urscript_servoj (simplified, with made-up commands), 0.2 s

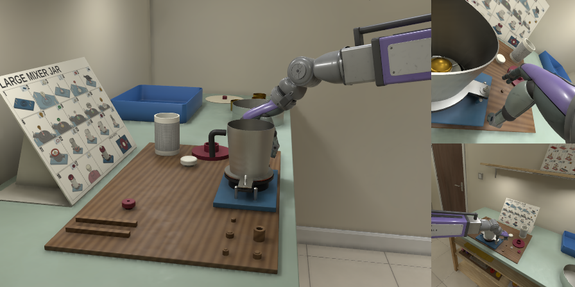R joints 14 77 50 10 -41 -17, 662 -115 70, 0 0 -100, 100 -5 0, 84, tips 15 -2 122, 24 98 121, 6 97 123, -8 31 78, -18 32 70. Torso joints 694. Base. Camera 344 881 406, 37 -88 -30, -92 -40 2
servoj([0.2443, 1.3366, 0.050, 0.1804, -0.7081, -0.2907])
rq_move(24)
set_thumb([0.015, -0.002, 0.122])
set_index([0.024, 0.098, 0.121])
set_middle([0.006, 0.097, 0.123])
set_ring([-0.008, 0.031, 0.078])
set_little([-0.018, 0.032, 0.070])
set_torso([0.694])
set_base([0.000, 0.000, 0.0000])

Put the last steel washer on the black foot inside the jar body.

servoj([0.2324, 1.3373, 0.054, 0.0602, -0.6939, -0.0939])
rq_move(73)
set_thumb([0.015, 0.009, 0.122])
set_index([0.024, 0.089, 0.123])
set_middle([0.006, 0.086, 0.123])
set_ring([-0.009, 0.031, 0.078])
set_little([-0.018, 0.032, 0.071])
set_base([0.000, 0.000, -0.0005])
